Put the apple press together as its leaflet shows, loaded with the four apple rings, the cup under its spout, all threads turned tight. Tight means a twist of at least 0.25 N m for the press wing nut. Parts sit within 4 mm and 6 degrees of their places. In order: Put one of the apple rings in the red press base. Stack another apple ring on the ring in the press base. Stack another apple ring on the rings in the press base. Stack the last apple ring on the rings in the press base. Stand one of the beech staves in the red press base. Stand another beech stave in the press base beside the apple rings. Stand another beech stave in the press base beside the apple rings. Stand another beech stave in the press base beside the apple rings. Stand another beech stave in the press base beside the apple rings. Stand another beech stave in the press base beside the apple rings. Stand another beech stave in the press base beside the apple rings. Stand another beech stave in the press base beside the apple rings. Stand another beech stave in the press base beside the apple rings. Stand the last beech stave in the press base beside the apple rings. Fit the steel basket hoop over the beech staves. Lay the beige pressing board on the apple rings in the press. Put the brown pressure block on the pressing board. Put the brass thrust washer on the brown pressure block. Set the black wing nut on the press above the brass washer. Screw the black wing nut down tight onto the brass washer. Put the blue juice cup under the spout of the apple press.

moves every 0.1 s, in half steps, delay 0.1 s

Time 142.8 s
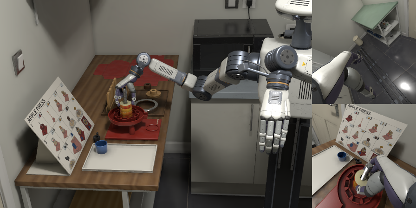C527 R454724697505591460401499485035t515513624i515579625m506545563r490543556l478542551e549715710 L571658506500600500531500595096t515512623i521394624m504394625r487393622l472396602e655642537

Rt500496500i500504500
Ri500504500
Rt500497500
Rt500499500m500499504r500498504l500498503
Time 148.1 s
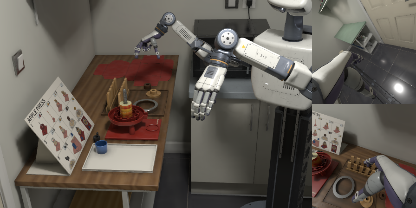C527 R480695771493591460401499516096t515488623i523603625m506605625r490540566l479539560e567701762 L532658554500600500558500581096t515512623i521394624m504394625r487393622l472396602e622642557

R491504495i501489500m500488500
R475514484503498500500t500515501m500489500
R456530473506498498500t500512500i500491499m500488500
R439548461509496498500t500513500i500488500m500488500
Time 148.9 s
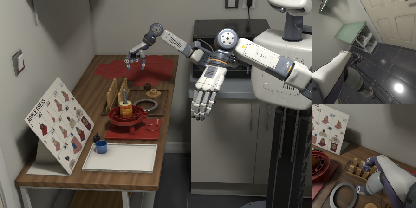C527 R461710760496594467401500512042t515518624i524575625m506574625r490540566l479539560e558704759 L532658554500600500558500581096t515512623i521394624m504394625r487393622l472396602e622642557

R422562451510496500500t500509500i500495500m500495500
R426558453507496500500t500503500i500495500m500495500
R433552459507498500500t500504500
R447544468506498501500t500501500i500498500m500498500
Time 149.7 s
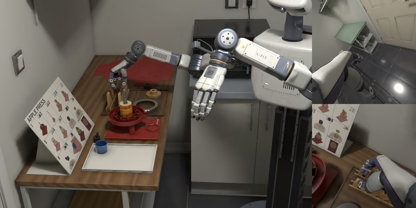C527 R442726748498597474400500509021t515529624i523564625m506565625r490541566l479540559e546704753 L532658554500600500558500581096t515512623i521394624m504394625r487393622l472396602e622642557

hold
Ri500501500
R498500501
R495498504500498500500
R491496505500496500500
R488498504500496500500
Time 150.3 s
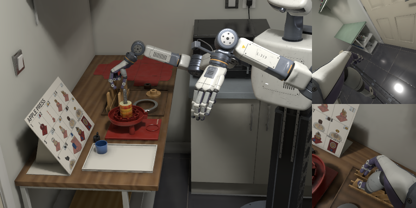C527 R442726748498597474400500508024t515528624i523566625m506566626r490540566l479539560e545703753 L532658554500600500558500581096t515512623i521394624m504394625r487393622l472396602e622642557

R488504504500496500500
hold
hold
hold
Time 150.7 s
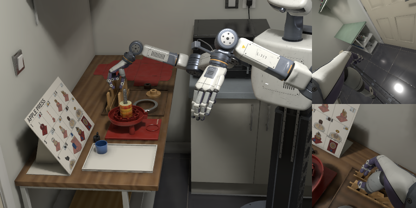C527 R440726749499597474400500506024t515528624i523566625m506566626r490540566l479539560e543702753 L532658554500600500558500581096t515512623i521394624m504394625r487393622l472396602e622642557

R504496499500502500500
R510494497
R512498496500502500500
R510504497
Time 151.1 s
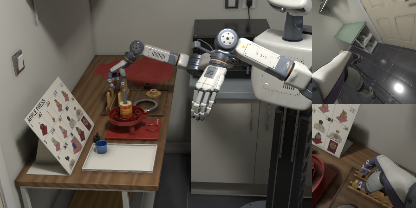C527 R441726748498597474400500507024t515528624i523566625m506566626r490540566l479539560e544703753 L532658554500600500558500581096t515512623i521394624m504394625r487393622l472396602e622642557

hold
R502502499
hold
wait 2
R500512500
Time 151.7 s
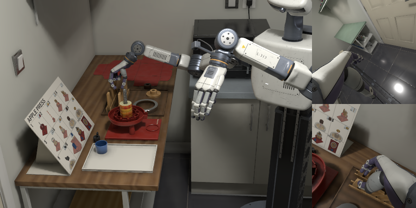C527 R442726748498597474400500507024t515528624i523566625m506566626r490540566l479539560e545704753 L532658554500600500558500581096t515512623i521394624m504394625r487393622l472396602e622642557

R499526498500502500500
R500540500
R500544500e510512497
R500538500e509508498
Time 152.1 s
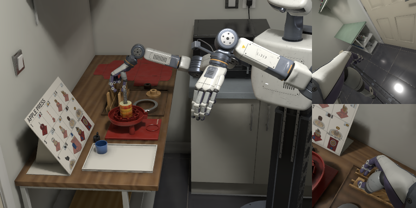C527 R442733748498597474400500508024t515528624i523566625m506566626r490540566l479539560e546706752 L532658554500600500558500581096t515512623i521394624m504394625r487393622l472396602e622642557

R500526500
hold
R500504500
hold
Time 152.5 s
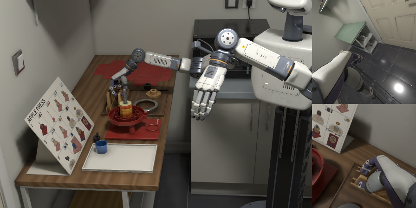C527 R442736748498597474400500508024t515528624i523566625m506566626r490540566l479539560e547707752 L532658554500600500558500581096t515512623i521394624m504394625r487393622l472396602e622642557

Rt500505500i500495500m500494500
R500500500
Rt500505500m500494499
Rt500505500i500495500m500494499
Rt500504500i500495500m500494500
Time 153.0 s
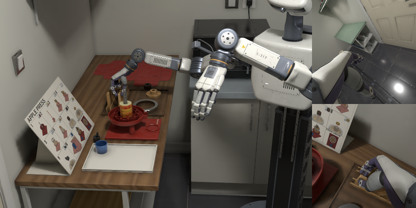C527 R442736748498597474400500508012t515533625i524561625m506559625r490540566l479539560e547707752 L532658554500600500558500581096t515512623i521394624m504394625r487393622l472396602e622642557

Rt500505500i500495500
Rt500502499i500499499m500499499
Rt501512496i499496498m500496497r500500498l500500498
Rt502522492i498492497m499492495r500500497
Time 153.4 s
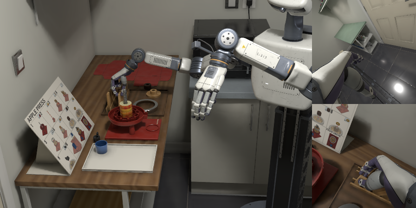C527 R442736748498597474400500508009t515534625i524558625m507557625r490540566l479539560e547707752 L532658554500600500558500581096t515512623i521394624m504394625r487393622l472396602e622642557

Rt503526489i498488496m499488494l501500497
Rr500500497l501501497
Ri498487495m499487494r500500497
Rt502524490l500500498
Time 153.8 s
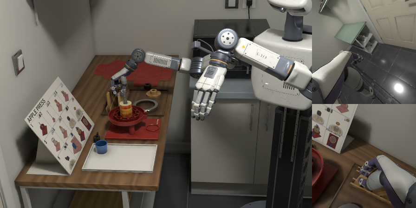C527 R442736748498597474400500508007t516536624i524558625m506557625r490540562l479540556e547707752 L532658554500600500558500581096t515512623i521394624m504394625r487393622l472396602e622642557

Rr500500497l500500498
hold
R500496500r500500497l500501498
R500478500
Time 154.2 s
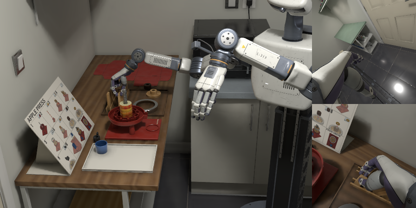C527 R442736748498597474400500508007t515536624i524558625m506557625r491540559l479540554e547707752 L532658554500600500558500581096t515512623i521394624m504394625r487393622l472396602e622642557

R501452494500496500500r499501498l500501498
R500424477500490500500
R503406458500482500500
R503408432498472501500t502521492i497489496m500489495r500501499l500501499
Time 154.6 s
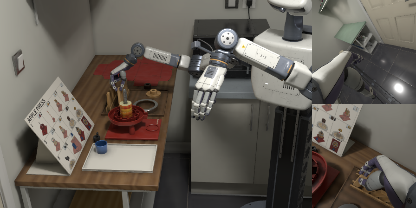C527 R442723744499597474400500502007t515536624i524558625m506557625r490541557l478541552e544703753 L532658554500600500558500581096t515512623i521394624m504394625r487393622l472396602e622642557

R502420415498464501500t501517494i498491497m500491496
R502434405498458501500t502518493i498490496m499490495r500501499
R503440402500458500500t502521492i498489496m499489494r500501499
R504440401500456500500t502523491i498488495m499488494e460464491
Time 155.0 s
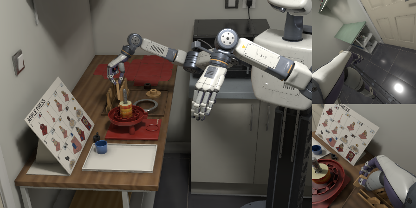C527 R443709727505596474403499477007t515536624i524558625m506556625r490542556l478542551e538697752 L532658554500600500558500581096t515512623i521394624m504394625r487393622l472396602e622642557

R504440401498456501500t502524490r500501499e456460489
R503440399498456501500i498487495m499488494
R503444399498458501500t503525490i497488495
R504456401498458501500
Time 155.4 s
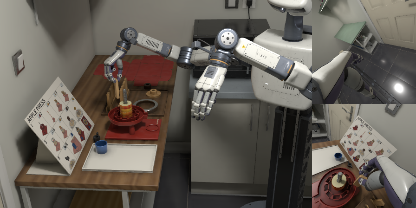C527 R444698707511597477414498450007t515536624i524557625m507556625r490543556l478542551e529689749 L532658554500600500558500581096t515512623i521394624m504394625r487393622l472396602e622642557

R504474404498458501500
R504506416498464501500
R503536435498472501500
R501568456498482501500e500502500
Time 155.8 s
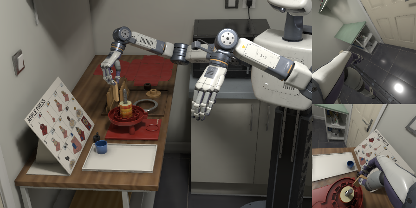C527 R445697691516597480429497430007t515536624i523558625m507556625r490543556l478542551e522684745 L532658554500600500558500581096t515512623i521394624m504394625r487393622l472396602e622642557

R500582474498490501500
R500576490500496500500
R500552497
R500526500
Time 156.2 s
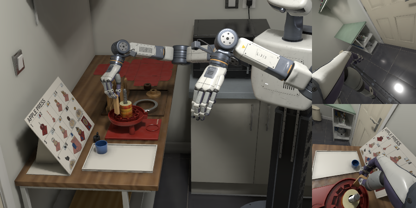C527 R445711687517597481433497426007t515536624i523558625m507556625r490543556l478542551e524686746 L532658554500600500558500581096t515512623i521394624m504394625r487393622l472396602e622642557

hold
hold
hold
R503502500500492500500
R506504501500486500500
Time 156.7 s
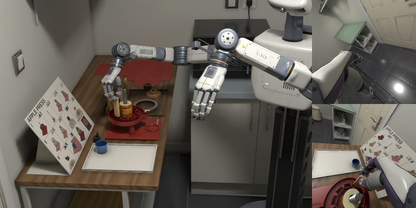C527 R445712687517597481433497426007t515536624i523558625m507556625r490543556l478542551e524687746 L532658554500600500558500581096t515512623i521394624m504394625r487393622l472396602e622642557

R504508499
R503510500
R500514500
R500518500
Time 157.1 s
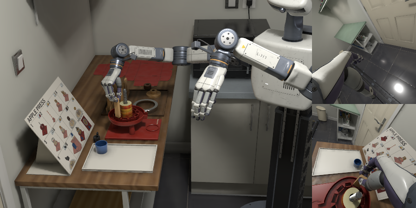C527 R446714687518597482437497422007t515536624i523558625m507556625r490543556l478542551e524687745 L532658554500600500558500581096t515512623i521394624m504394625r487393622l472396602e622642557

R500522500
R500522500
R500514500
R500506500
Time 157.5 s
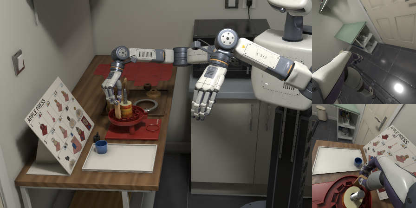C527 R446718687518597482437497422007t515536624i523558625m507556625r490543556l478542551e524689745 L532658554500600500558500581096t515512623i521394624m504394625r487393622l472396602e622642557

hold
hold
Rt501513496i499494498m499493497
Rt500501500i500499500m500499500
Rt500498500i500502500m500502500
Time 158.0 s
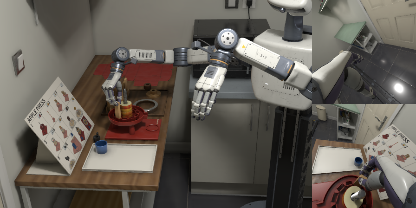C527 R446718687518597482437497422007t515535624i523558625m506557625r490543556l478542551e525689746 L532658554500600500558500581096t515512623i521394624m504394625r487393622l472396602e622642557

Rt500496500i500504500m500504500
Rt500495499i500506499m500507499r500499502l500499501
Ri500505500r500497503l501498505
Rt500498500i500502500m500504500r500498506l500499503
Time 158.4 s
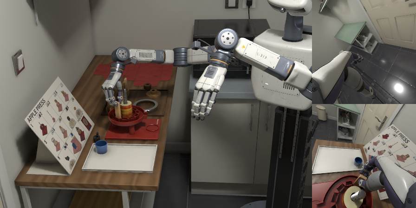C527 R446718687518597482437497422017t515531624i523563625m507562625r490542557l478541552e525689746 L532658554500600500558500581096t515512623i521394624m504394625r487393622l472396602e622642557

Rr500499504l501499506
Rr500500503l500499504
Rr500500502
R500492500r500500502
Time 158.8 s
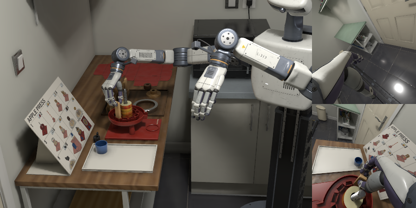C527 R446718687518597482437497422020t515529624i523564625m507564625r490540562l478540558e525689746 L532658554500600500558500581096t515512623i521394624m504394625r487393622l472396602e622642557

R500476500r500500502l501500501
R500450500r500500502
R500428500r500500502e486470498
R499422506500502500500r500500502
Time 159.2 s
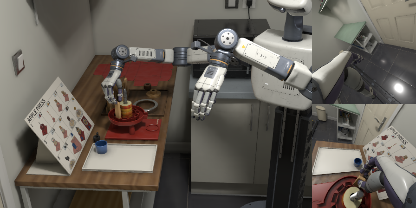C527 R446712687518597482437497422020t515529624i523564625m507564625r490540564l479539559e523686745 L532658554500600500558500581096t515512623i521394624m504394625r487393622l472396602e622642557

R495436516502506499500
R489460539502516499500t500498500i501502500m500501500
R482486559502526499500
R479512577500534500500
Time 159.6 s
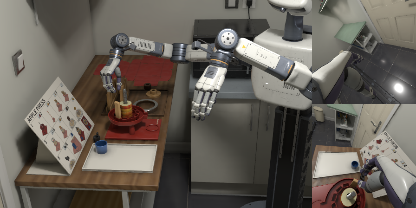C527 R444701692517597481432498427021t515529624i524565625m507565625r490540566l479539559e523685746 L532658554500600500558500581096t515512623i521394624m504394625r487393622l472396602e622642557

R475528585499538498500i500501500
R474538591499540498500
R474542591502542499500
R476544590502542499500e528518516
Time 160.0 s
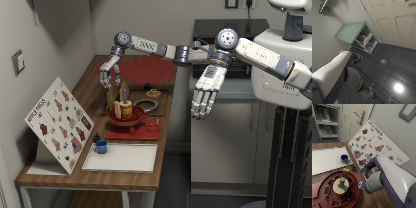C527 R439706708512596476415498447023t515528624i524566625m507565625r490540566l479539559e528690748 L532658554500600500558500581096t515512623i521394624m504394625r487393622l472396602e622642557

R476542590502542499500
R474542588502540499500
R476542590502540499500
R474542591500542500500
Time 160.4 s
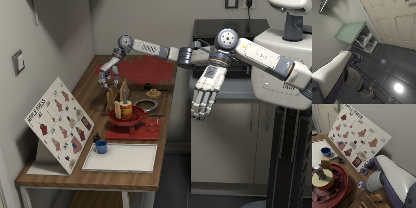C527 R434715726507596474404499472023t515528624i524566625m507565625r490540566l479539559e532693750 L532658554500600500558500581096t515512623i521394624m504394625r487393622l472396602e622642557

R476542590500542500500
R477540581502538499500
R479534571502534499500
R482528555503526500500
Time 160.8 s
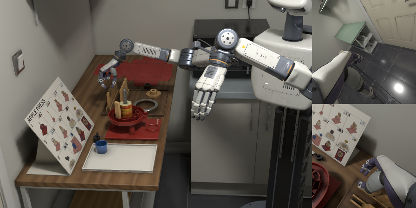C527 R430723743501596473400500499023t515528624i524566625m507565625r490540566l479539559e533694750 L532658554500600500558500581096t515512623i521394624m504394625r487393622l472396602e622642557

R488522537501518502500
R495514519501510502500
R499508508
Re501496504
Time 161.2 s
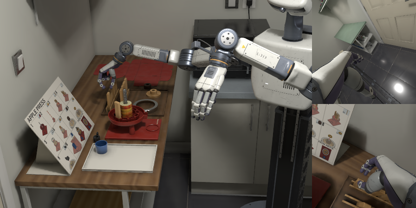C527 R427726750497596474401500510023t515528624i524566625m507565625r490540566l479539559e533694750 L532658554500600500558500581096t515512623i521394624m504394625r487393622l472396602e622642557

hold
hold
R498510501500496500500
R500522503500492500500
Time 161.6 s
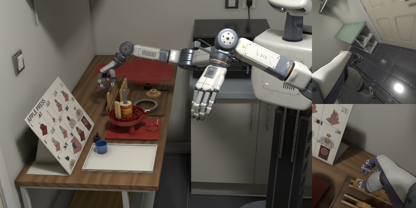C527 R427727750497597474401500510023t515528624i524566625m507565625r490540566l479539559e533694750 L532658554500600500558500581096t515512623i521394624m504394625r487393622l472396602e622642557

R500536503
R498542501
R498540501
R500530500
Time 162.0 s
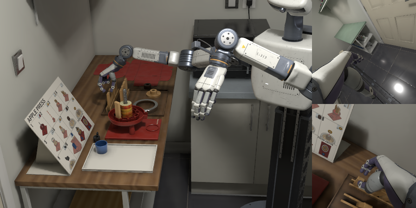C527 R427734750498597474400500507023t515528624i524566625m507565625r490540566l479539559e533696749 L532658554500600500558500581096t515512623i521394624m504394625r487393622l472396602e622642557

R502516499
hold
R500500500
Rt500505500i500496500m500495500
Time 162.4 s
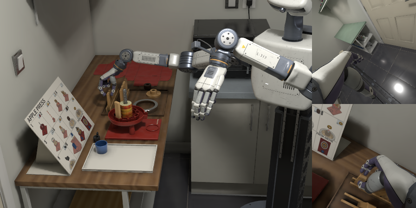C527 R427737750498597474400500507023t515528624i524566625m507565625r490540566l479539559e533697749 L532658554500600500558500581096t515512623i521394624m504394625r487393622l472396602e622642557

hold
Rt500505500i500496500m500495500
Rt500504500i500495500m500495500
Rt500504500m500495500
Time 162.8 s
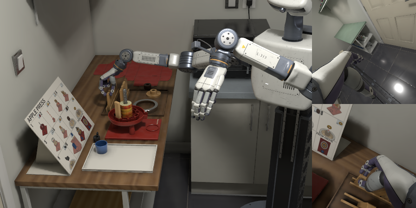C527 R427737750498597474400500507013t515533624i524561625m507560625r490540566l479539559e533697749 L532658554500600500558500581096t515512623i521394624m504394625r487393622l472396602e622642557

Rt500504500i500495500m500495500
Rt499500500i500495500m499500500
Rt500506498i499498499m499497498
Rt501516494i498495497m499493496r500500498l500500498
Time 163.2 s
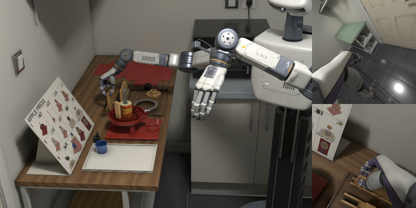C527 R427736750498597474400500507010t515533625i524557626m506558626r490540566l479539559e533697749 L532658554500600500558500581096t515512623i521394624m504394625r487393622l472396602e622642557

Rt503525490i498491496m499488494r500500497
Rt503526489i498489495m500488494l500500497
Rt503524490i498488496r500500497
Rm500487494r500500497l501501498
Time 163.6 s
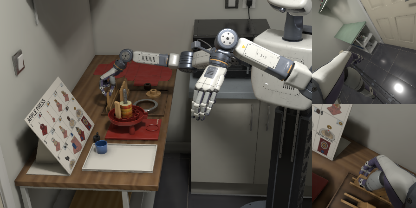C527 R427737750498597474400500507007t515536624i524558625m507557625r490540563l479539556e533697749 L532658554500600500558500581096t515512623i521394624m504394625r487393622l472396602e622642557

Rl501501498
Rt502524490r500500497l501501498
hold
R500488500r500501497l500500498
R500466500
